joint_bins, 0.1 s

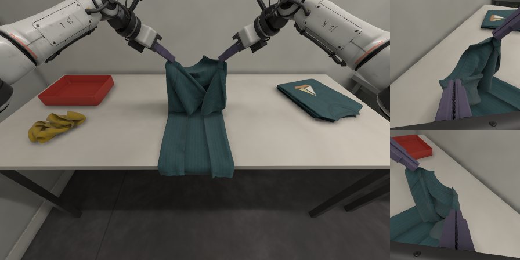R joints 94 23 -73 50 -87 60 -21, 754 -105 1087, 55 49 -67, 70 -71 6, 2. L joints 96 21 -81 48 -80 57 -22, 757 94 1084, 55 -49 -67, -70 -71 -6, 3. Torso joints 333. Base. Head 0 45. Camera 152 0 1305, 71 0 -71, 0 -100 0

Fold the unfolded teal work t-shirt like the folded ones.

122 143 126 157 120 118 142 4 125 145 124 160 117 116 146 2 128 128 128 128 128 128
